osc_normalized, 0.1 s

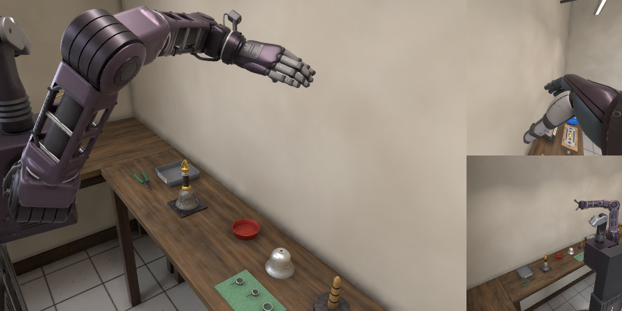R 559 -223 578, 74 -9 -67, 16 -94 30, 81, tips 13 -10 103, 18 89 104, 3 90 105, -11 90 102, -24 88 86. Base. Camera 106 -805 768, 43 78 -46, 88 -48 1

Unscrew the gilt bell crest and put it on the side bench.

[0.000, 0.004, 0.000, -0.004, 0.002, 0.000, -1.00, 0.000, 0.000, 0.000, 0.000, 0.000, 0.000, 0.000, 0.000, 0.000, 0.000, 0.000, 0.000, 0.000, 0.000, 0.000, 0.014, 0.173, 0.070]
